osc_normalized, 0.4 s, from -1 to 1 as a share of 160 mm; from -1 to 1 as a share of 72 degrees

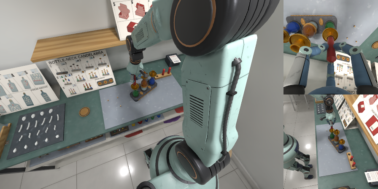R 477 74 237, 9 6 -99, 14 99 7, 16, tips 0 -15 146, 14 8 146, -14 8 146. Base. Head -20 57. Camera 35 186 746, 51 -19 -84, -35 -94 0

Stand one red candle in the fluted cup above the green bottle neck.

[-0.002, 0.000, -0.053, 0.000, 0.000, 0.000, 0.99, 0.000, 0.000, 0.000, 0.000, 0.000, 0.000, 0.000, 0.000, 0.000, 0.000, 0.000, 0.000, 0.000, 0.000]
